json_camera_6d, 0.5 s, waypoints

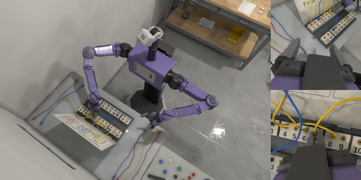R -347 222 1622, -14 85 51, -97 -21 8, 11. L 58 247 1463, -79 33 51, -9 -89 45, 94. Base. Camera 2477, 1 -44 -90
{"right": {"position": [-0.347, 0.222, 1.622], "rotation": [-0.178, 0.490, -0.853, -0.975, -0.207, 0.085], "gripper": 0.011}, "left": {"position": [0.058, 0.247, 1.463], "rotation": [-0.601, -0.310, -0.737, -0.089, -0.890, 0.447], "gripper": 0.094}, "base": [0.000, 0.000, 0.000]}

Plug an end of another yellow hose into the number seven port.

{"right": {"position": [-0.347, 0.229, 1.642], "rotation": [-0.184, 0.525, -0.831, -0.975, -0.206, 0.086], "gripper": 0.001}, "left": {"position": [0.058, 0.247, 1.463], "rotation": [-0.602, -0.309, -0.736, -0.089, -0.890, 0.447], "gripper": 0.094}, "base": [0.000, 0.000, 0.000]}
